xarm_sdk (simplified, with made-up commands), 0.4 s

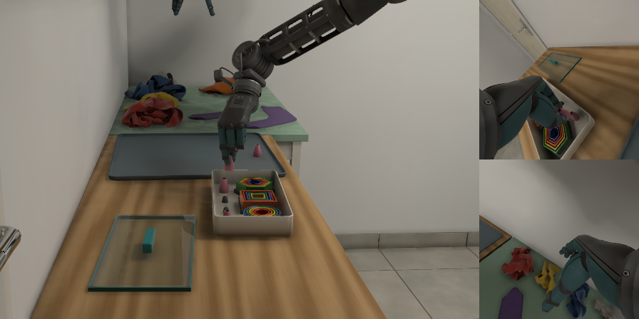R 432 -299 349, 1 1 -100, 100 0 1, 96, tips 15 -12 123, 21 106 124, 4 106 125, -13 107 122. L 382 514 82, -1 0 -100, -41 -91 1, 3, tips 15 -34 124, 16 -61 125, 7 -44 65, -11 -42 57. Base. Camera 508 1805 447, -11 -96 -27, -99 11 2
right.set_servo_cartesian([432.0, -298.8, 349.0, 179.6, -0.5, 90.1])
right.set_gripper_position(850)
right.move_thumb(14.9, -12.0, 123.1)
right.move_index(21.1, 105.7, 124.2)
right.move_middle(4.0, 106.3, 125.3)
right.move_ring(-12.5, 106.7, 121.6)
left.set_servo_cartesian([382.5, 514.0, 82.3, 179.6, 0.2, -24.0])
left.set_gripper_position(30)
left.move_thumb(15.4, -34.4, 124.4)
left.move_index(15.7, -61.2, 125.4)
left.move_middle(7.0, -44.4, 64.6)
left.move_ring(-10.6, -42.0, 56.9)
base.move(0.0, 0.0, 0.0)

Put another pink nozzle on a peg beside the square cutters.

right.set_servo_cartesian([432.0, -299.0, 349.3, 179.6, -0.4, 90.1])
left.set_servo_cartesian([397.8, 581.9, 70.8, 180.0, 0.3, -18.3])
left.set_gripper_position(4)
left.move_thumb(16.1, -40.6, 122.1)
left.move_index(16.3, -56.0, 123.4)
left.move_middle(6.9, -44.5, 64.6)
left.move_ring(-10.6, -42.0, 56.8)
